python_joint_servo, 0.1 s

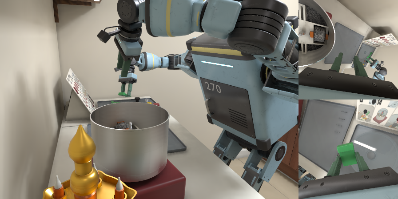R joints 146 112 -120 109 100 -78 -26, 342 -531 928, 28 34 -90, 43 -88 -20, 43. L joints 136 16 -93 77 -56 71 -120, 533 -41 1155, 0 -50 -86, 1 -86 50, 34. Torso joints 430. Base. Camera 770 636 1261, -43 -86 -28, -90 44 2
right.servo_j([2.552, 1.960, -2.089, 1.903, 1.741, -1.364, -0.451])
right.gripper.move(0.043)
left.servo_j([2.368, 0.282, -1.624, 1.336, -0.970, 1.244, -2.094])
left.gripper.move(0.034)
torso.move(0.430)
base.move(0.000, 0.000, 0.000)

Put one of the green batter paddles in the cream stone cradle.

right.servo_j([2.512, 1.880, -2.083, 1.975, 1.847, -1.268, -0.466])
right.gripper.move(0.033)
left.servo_j([2.369, 0.281, -1.623, 1.334, -0.969, 1.246, -2.095])
